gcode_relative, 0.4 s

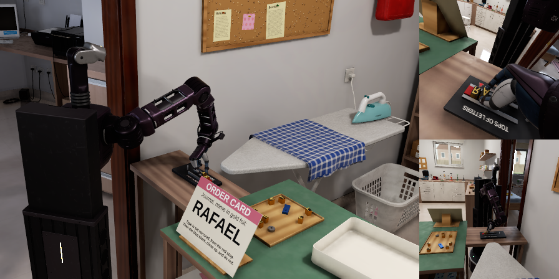R 333 -374 898, -26 -32 -91, -79 61 1, 9, tips 14 23 104, 13 51 106, 6 38 52, -8 36 47, -18 35 43. Base. Camera -1348 -766 1805, 89 20 -40, 23 -97 3

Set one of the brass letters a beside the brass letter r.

G91 G1 X-0.8 Y-1.5 Z-8.6 A0.0 B0.0 C0.0 S0.0
M100 (thumb) -1.5 0.3 0.5
